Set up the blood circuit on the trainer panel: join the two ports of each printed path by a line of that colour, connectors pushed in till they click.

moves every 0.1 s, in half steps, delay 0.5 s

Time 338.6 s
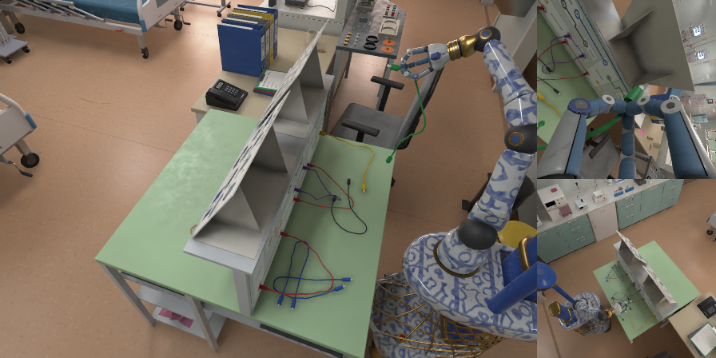C549 R615661514417553519494457590000t500492634i504503632m492507634e684666432

R521544496498470499500t500514489i487492488m516488485
R514548499498478499500t500512491i489493490m513489488
R508548502501486498500t500509494i493495494m510491492
R503546507t500506495i496497496m507493494
R498546515502498501500t500506496i496497497m506493495
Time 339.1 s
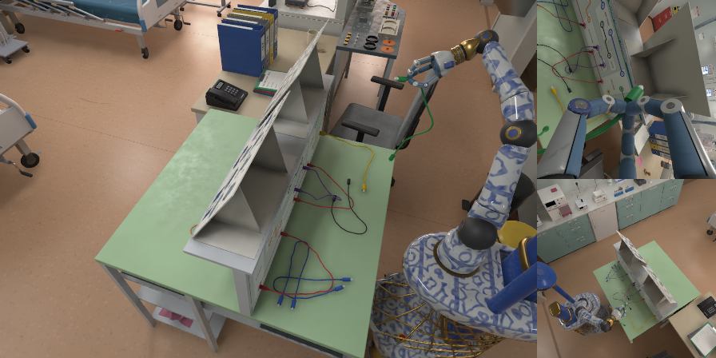C549 R623670511415552491465457583000t500492634i504503632m493507634e691674445

R495542525506500501500
R489536533509502501500
R485534537511504502500
R484536542511506502500
R484538542512508503500
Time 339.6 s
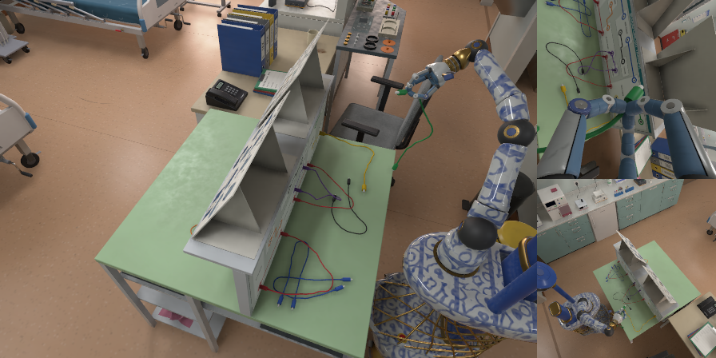C549 R626683512417552479453457577000t500492634i504503632m493507634e694679451

R483540544512508503500
R481540547515510502500e496508511
R475542550515512502500e496504507
R471542548518516501500e500498500
R468544549522520502500e501492491
